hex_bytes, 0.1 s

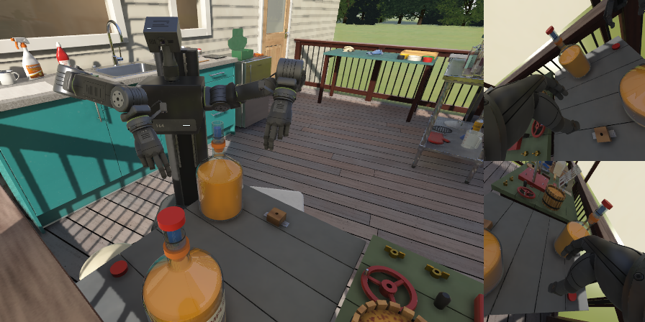R -217 375 587, 12 99 9, 48 2 -88, 56, tips 13 5 105, 20 73 106, 6 74 105, -8 34 56, -18 33 50. L 88 321 647, -2 100 3, 32 -2 95, 52, tips 13 -7 105, 20 -71 106, 6 -71 105, -8 -34 55, -18 -33 50. Base. Camera 637, 0 51 86, 100 -1 0

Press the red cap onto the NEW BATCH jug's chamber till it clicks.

72B83F8C97E97F186F4DF8008008008008008008008008008008008008008008008008008008008008005AA800800800800800800800800800800800800800800800800800800
